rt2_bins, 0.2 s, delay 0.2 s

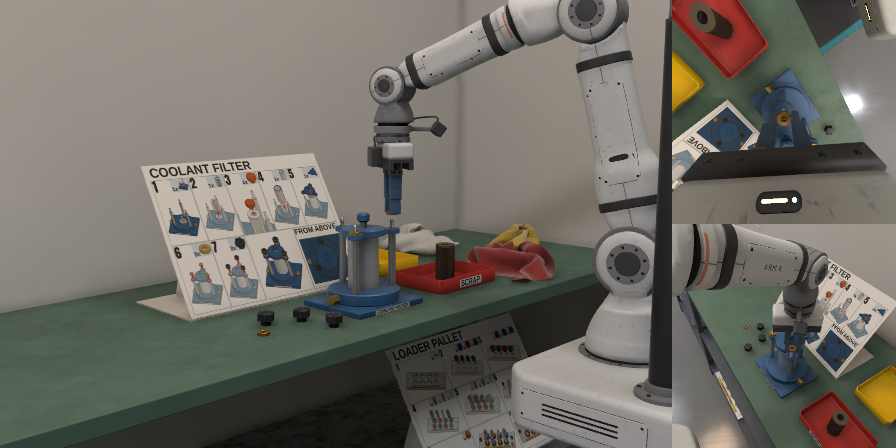R 473 135 183, 0 1 -100, -87 50 1, 20. Camera -603 1277 401, 72 -67 -16, -68 -73 -1

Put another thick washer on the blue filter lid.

0 128 128 127 128 128 128 219
